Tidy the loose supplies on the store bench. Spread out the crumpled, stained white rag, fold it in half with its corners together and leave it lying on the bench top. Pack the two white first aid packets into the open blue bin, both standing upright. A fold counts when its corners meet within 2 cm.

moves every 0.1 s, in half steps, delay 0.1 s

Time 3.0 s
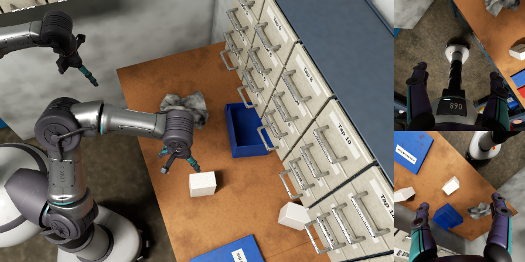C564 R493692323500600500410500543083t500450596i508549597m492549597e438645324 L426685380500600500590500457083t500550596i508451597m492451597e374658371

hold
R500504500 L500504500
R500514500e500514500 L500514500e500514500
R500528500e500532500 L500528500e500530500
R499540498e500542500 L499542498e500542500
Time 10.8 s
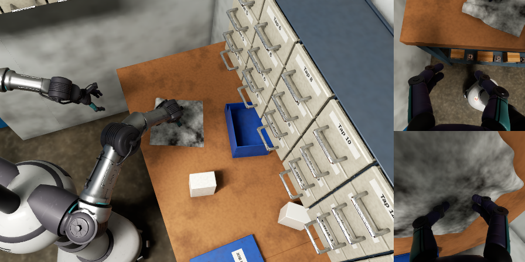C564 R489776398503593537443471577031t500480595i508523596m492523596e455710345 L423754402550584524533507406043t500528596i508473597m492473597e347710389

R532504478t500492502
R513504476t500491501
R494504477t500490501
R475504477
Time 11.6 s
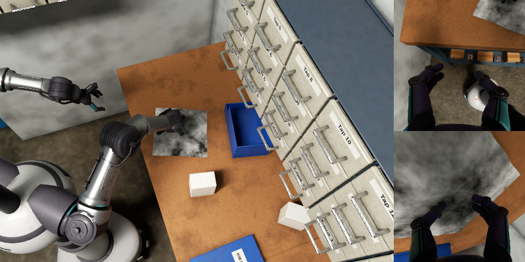C564 R486775389504593537442472577036t500475596i508523596m492523596e452701343 L423754402550584524533507406043t500528596i508473597m492473597e347710389

hold
Rt500494501
Rt500495501
R499504498 L506500498500502500500
R502492499501502502500 L536510487500508500500
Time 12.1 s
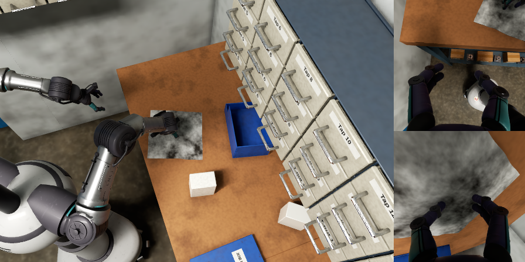C564 R484775388504593537442472577036t500475596i508523596m492523596e451700342 L423754402550584524533507406043t500528596i508473597m492473597e347710389

R508476497498506501500i500501500m500501500 L567520474500516500500
R516468496496510499500t500499500 L584526468500520500500
R524472496493514498500t500504500 L586526467500520500500
R540482494488522496500t500505499 L584526468500520500500
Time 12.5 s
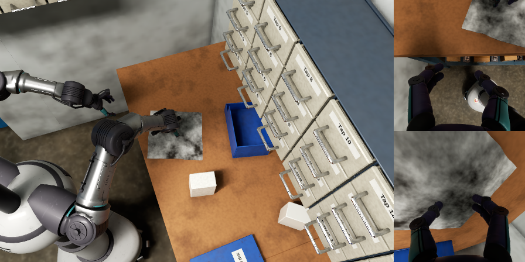C564 R486770387506594534447474580041t500471597i508523596m492523596e449699343 L437759396552584518522507403043t500528596i508473597m492473597e363713388

R554492491483528495500 L584526468500520500500
R558496490482532496500 L584526468500520500500
R560498489479534495500 L584526468500518500500
R562498488479534495500 L584524468500518500500
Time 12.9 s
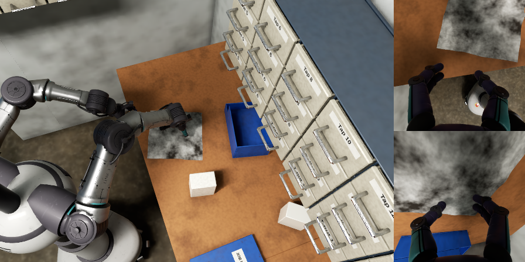C564 R496769385514596523462484591037t500475596i508523596m492523596e450704345 L453764390553584511509507401043t500528596i508473597m492473597e376718385

R558500490482532496500 L578524470500518500500
R536500493490520497500 L548514480499512498500
L517504494
L501498502502500499500
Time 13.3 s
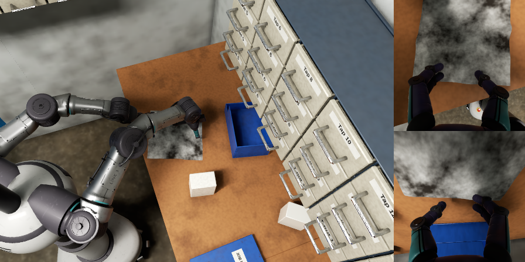C564 R508769383520598507482497598036t500476596i508523596m492524596e457714345 L469769384554584504497506400043t500528596i508473597m492473597e391726376

R498500501500500500500
R500500500 L500500500
hold
hold
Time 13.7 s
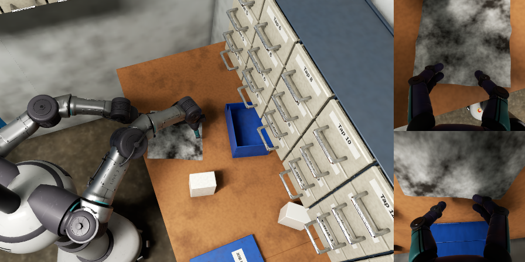C564 R508769383520598507482497598036t500476596i508523596m492524596e457715345 L469769384554584504497507400043t500528596i508473597m492473597e391725375

hold
R502524499 L499524498
R506548498 L501548497502500499500
R504544499 L501544497
R502526499t500502500i500499500m500499500 L502526499t500498500i500502500m500502500
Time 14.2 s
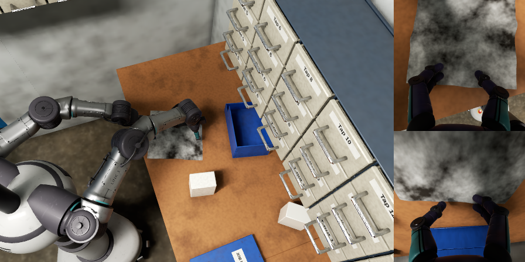C564 R509775383520598507482497598036t500476596i508523596m492524596e459719346 L469775384555584505497508400043t500528596i508473597m492473597e391729375

R499510498t500503500i500498500m500498500 L499512498t500497499
R500506500502500499500t500508499i500494500m500494500 Lt500491498i500506499m500506499
Rt500513497i500490499m500490499 L501506502503500501500t500486497i500511498m500511498
R500504500t500514496i500488498m500489498 L501504502504500501500t500485497i500512498m500513498
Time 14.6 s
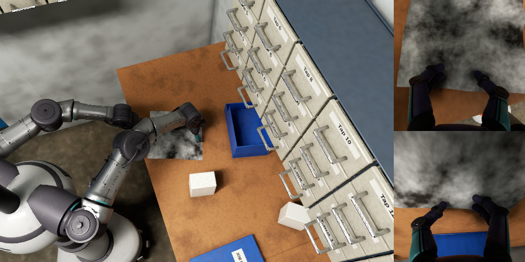C564 R509777383520598507482496598030t500480595i508521596m492520596e459719346 L469777384555583505497508400036t500523595i508477596m492474596e392730375

Rt500512497i500489498m500490498 L499504498504500501500t500488497i500511498m500514498
R499504498t500509498i500491499m500491498 Lt500491498i500509499m500513499
Rt500506499i500493499m500493499 Lt500493499i500507499m500511499
R500500500t500505499i500494500m500494499 L500502500500500500500t500494499i500506499m500510499
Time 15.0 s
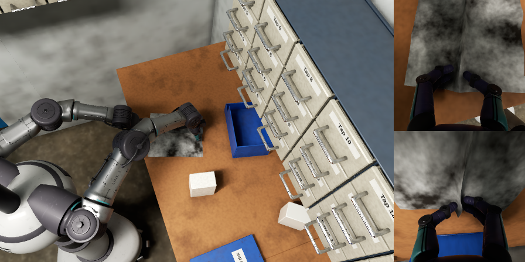C564 R508777383520598508482496598003t500494592i508509593m492509594e458719346 L469777384555583508497511401009t500508592i508489594m492486595e392729375

Rt500504499i500495500m500495499 Lt500495499i500506499m500509499
R502502499t500505499i500495500m500496499 Lt500496499i500505499m500508499
Rm500495499 L501502497t500495498i500505499
R502500499t500506498i500495499 L501500497t500494498i500506499m500508499
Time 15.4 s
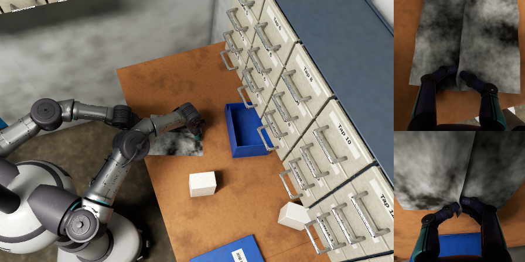C564 R508777383520598508482496598000t500496592i508506594m492505594e459719346 L469777384555583508497512401003t500506593i508493594m492491595e392729375

L499502498i500506498m500508498
R500502500t500507497i500494499m500494498 Lt500493497
L500502500i500507498m500507498
R500500500 L500500500
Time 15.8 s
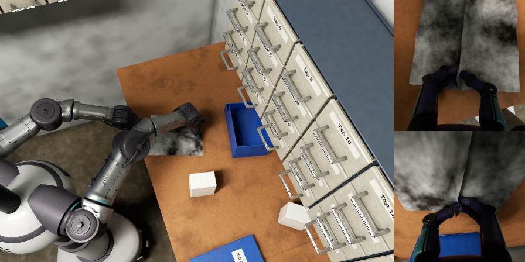C564 R509777383520598508482496598000t500496593i508505594m492505595e459719346 L469777384555583508497511401001t500506593i508493595m492493595e391729375

Rt500508497i500494498 Lt500492497
R502500499m500494497 L500498500i500507497
R500498500t500508496i500493498 L500496500t500491496m500507498
R500494500t500508496m500493497 L500494500t500493497i500506498m500506498
R499484498 L500484500t500497499i500503499m500504499
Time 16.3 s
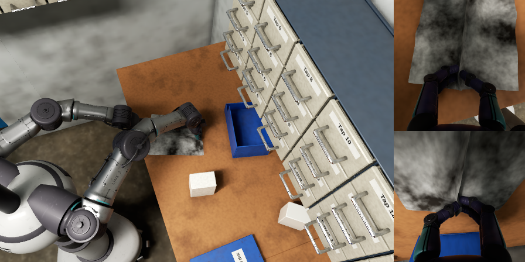C564 R509777383520598507482496598000t500496594i508505595m492505595e459719346 L469776384555583508497511401000t500505594i508494595m492493596e391729375

R499474498t500509496i500492497e501478496 L499474498t500498499i500502499m500503499
R498464501m500492497 L501464497i500502499
R498462501 L502462499t500497499
R497476499t500509495 L502476499
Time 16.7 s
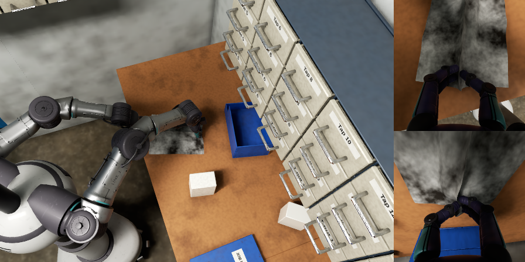C564 R508771383520598508482496598000t500496594i508505596m492505596e458714345 L470770384555583508497511401001t500506594i508494596m492493596e391725375

Ri500491496m500491496
R500498500t500510495 L500498500
hold
hold
hold
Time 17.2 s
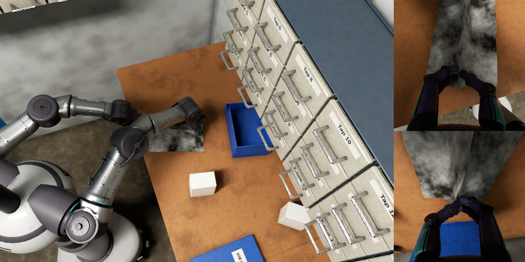C564 R508769383520598507482496598000t500496594i508505596m492505596e458714345 L470768384555583508497511401001t500506594i508494596m492493596e391725375

hold
R501472515519500500500 L499474515519500500500
R500446530536500500500 L501450532536500500500
R500442536542500500500 L501444538540500500500
R499448539542500500500 L504448539538500499500
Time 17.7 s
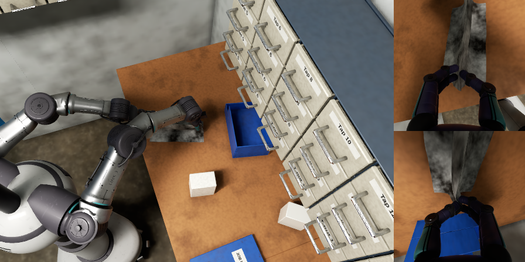C564 R508760388520594528482476595000t500496594i508505596m492505596e457707343 L470760389555580524497531405001t500506594i508494596m492493596e391719374

R498450541542500500500 L504452541540500498500
R498458537540500498500 L501458533537500497500
R499488504525500497500 L501488502521502494500
R499520467508500499500 L499520468507504491500
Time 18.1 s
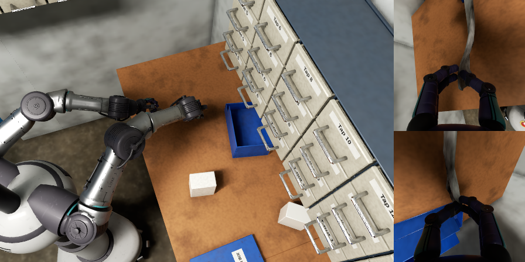C564 R508753394521583551482452586000t500496594i508505596m492505596e457700340 L470753395557570542498553415001t500506594i508494596m492493596e391714373

R499534449 L497536450501506491500
R500536447e521474471 L497538446499506492500
R500536447 L498538448499504492500
R498538448 L498538448500504494500
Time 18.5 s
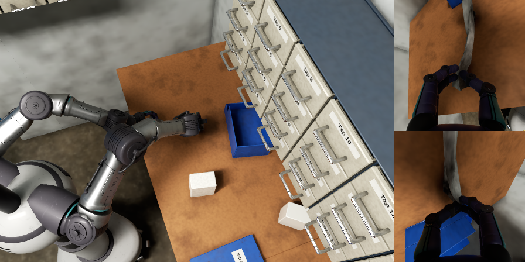C564 R508760383521583552482452586000t500496594i508505596m492505596e461695334 L470761384563566540498553415001t500506594i508494596m492493596e391714373

R496540448 L497540450500504494500
R497540450 L498540452500504494500
R500538453 L498540452500502494500
R501538455 L498538454500502494500i500503499e511534496
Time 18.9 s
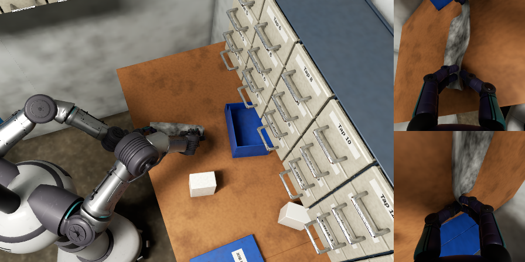C564 R508769373521583551482452586000t500496594i508505596m492505596e470693326 L470769374567563539498553415001t500506594i508494596m492493596e393718372

R500532458 L498532458
R496526461 L499526462499502498500m500503499
R498514471t500503497i500498498m500497498 L499514473499502498500t500502500i500498500m500498500
R499504485t500490501i500510501m500509501 L498504484t500512502i500489501m500490501
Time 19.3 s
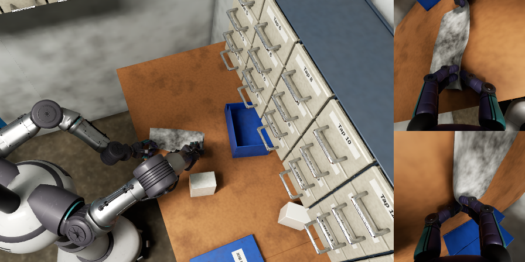C564 R507775365521583551482452586000t500496594i508505596m492505596e480696313 L469775366569562537498553415001t500506594i508493596m492493596e395723371

R499500492t500480502i500518501m500518501 L498500490t500518502i500484501m500484501
R499500492t500479502i500518501m500519501 L499500492t500516501i500485501m500485501e502508499
R499500492t500487501m500513500 L499500492e499512503
R499500492t500493500 L499500492t500507500e499514503
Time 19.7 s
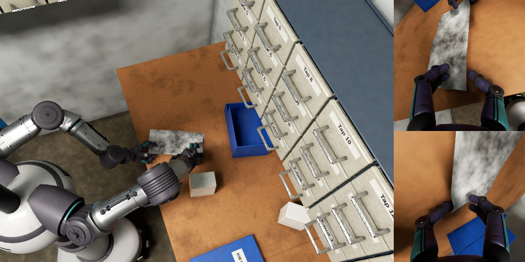C564 R507775363521583551482452586030t500480596i508522597m492522597e481696310 L469775364569562537499553415030t500519596i508478597m492478597e395724371

R500500489t500494500i500502500m500502500 L501500491t500507501e502510499
R500500489t500493500 L501500491t500507501e503502497
R501500491t500493501 L500498489t500508501e503500497
R499498492t500493501 L498498490t500509501
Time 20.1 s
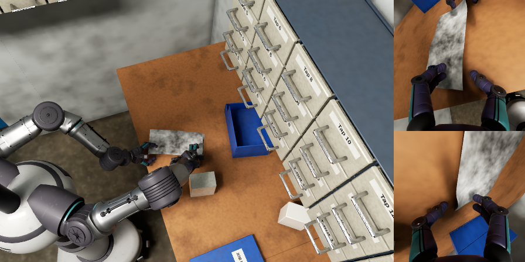C564 R507774361521583551481452586034t500478595i508524597m492524597e482696308 L469775362569562537499553415033t500521596i508477597m492477597e395725371

R501498491t500493501 L499498492
R501498491t500493501 L499498492t500508500
R500498489 L501498491t500508500
R500496489 L501496491
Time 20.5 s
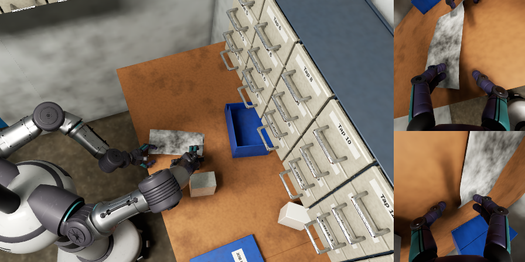C564 R507774359521583551482452586038t500475596i508524597m492524597e482695305 L469774360569562537499553415037t500525596i508477597m492477597e396725370

R500486489 L500484489
R500476489t500497500 L500476487
R499480492t500502500 L499482492t500497500
Rt500504500 L499492496t500495500
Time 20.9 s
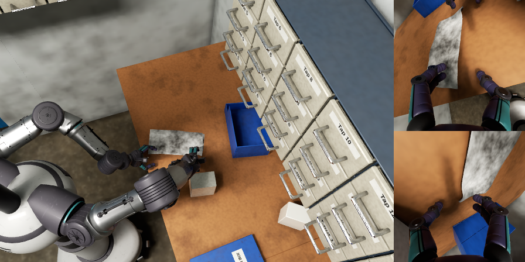C564 R507770357521583551482452586041t500471596i508524597m492524597e479691306 L469770358569562537498553415042t500530596i508477597m492476597e396722370

R500498500t500504500 Lt500495500
Lt500497500
R500494500 L498494501t500498500
R503472497499498498500 L494470496
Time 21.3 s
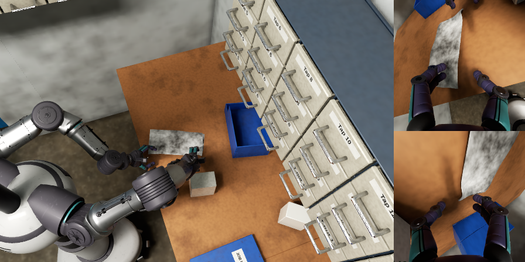C564 R507770357521583551482452586038t500475596i508524597m492524597e479691307 L469770358569562537498553415037t500525596i508477597m492476597e396722370

R507448495495492493500t500499500i500501500m500501500 L485448493
R517454511486478479500 L458450507
R528472530476464468500 L430464523
R533484539472456463500 L418472532e433470550
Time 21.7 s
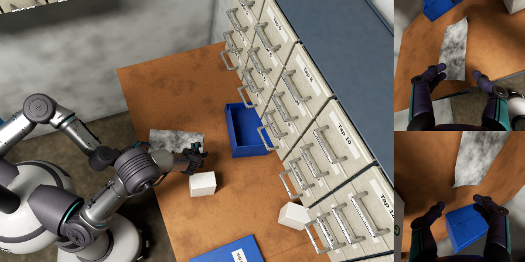C564 R511762359525585547463464585039t500474596i508524597m492525597e467685319 L460761359569562537498553415037t500525596i508477597m492476597e389714375

R534486541471456461500 L414474533e426476548
R534488541471456461500 L413474531e421476541
R536488542472456463500 L412476534e415476535
R536488542472458463500 L412476534e408476529
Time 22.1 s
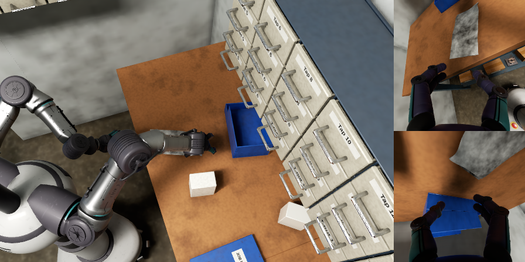C564 R519759368535586538430497571039t500474596i508525597m492525597e462692331 L442755367570561537498553415037t500525596i508477597m492476597e372709384

R536486540471458461500 L414474533e405478519
R534486541471456461500 L414476533e397482514
R534488541472456463500 L420478531e398488505
R536488540472456463500 L449486518
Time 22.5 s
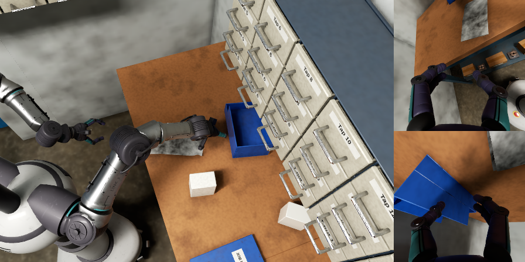C564 R527756377547582533415532542039t500474596i508525597m492525597e462700337 L423750374569562537498553415037t500525596i508477597m492476597e350705387

R537488538472456463500 L483494506
R537488538474458463500
R534494536474460465500e515556512
R522514526484474478500e515554507
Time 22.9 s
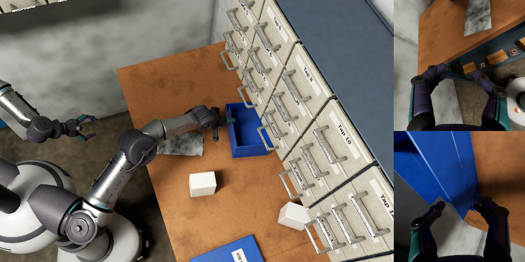C564 R535754385558575533420560506039t500474596i508525597m492525597e465711340 L421749375569562537498553415037t500525596i508477597m492476597e347704387

R512536515495490491500
R506538504
R499530498
R487516492
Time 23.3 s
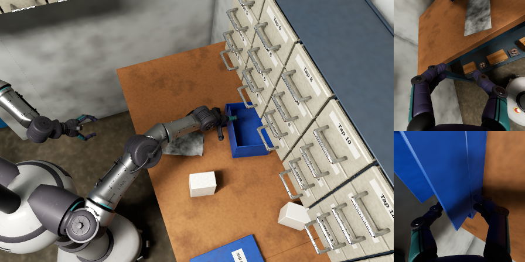C564 R537761387559573534422563501039t500474596i508525597m492525597e467718341 L421749375569562537498553415037t500525596i508477597m492476597e347704387

R477504483
R471498479
R468498477t500501500
R469500479
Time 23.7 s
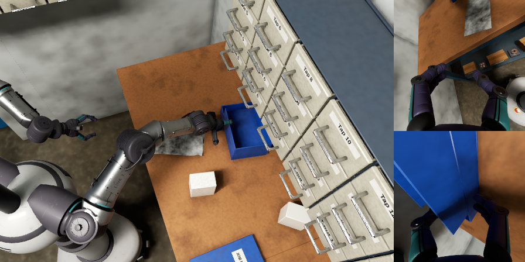C564 R531762383559573534422563501040t500474596i508525597m492525597e462709342 L421749375569562537498553415037t500525596i508477597m492476597e347704387

R472500480
R483500487t500501499
hold
hold
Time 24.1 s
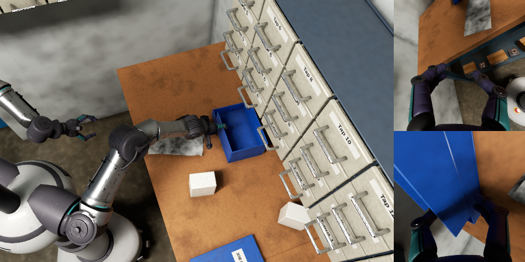C564 R527762381559573534422563501039t500474596i508525597m492525597e460704341 L421749375569562537498553415037t500525596i508477597m492476597e347704387

hold
R499466496
R498438490495496498500
R490448472477482489500
R482474451459470481500t500498501i500502500m500502500
